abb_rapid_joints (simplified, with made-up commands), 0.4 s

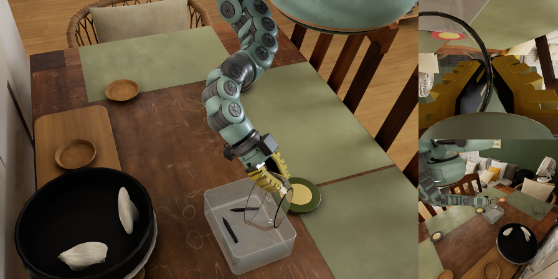R joints -79 1 -29 24 -7 -33 -93, -22 319 160, -76 12 -64, -12 -99 -4, 1. Torso joints 696. Camera -146 904 871, 32 -63 -71, -89 -45 1
MoveAbsJ [-79.4,0.9,-28.8,23.8,-7.1,-32.8,-92.7], v10, fine, tool0;
g_MoveTo 1.3;
Set_torso [696.2];

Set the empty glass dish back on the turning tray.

MoveAbsJ [-92.5,5.2,-26.9,23.4,-20.3,-34.1,-83.1], v150, fine, tool0;
g_MoveTo 0.0;
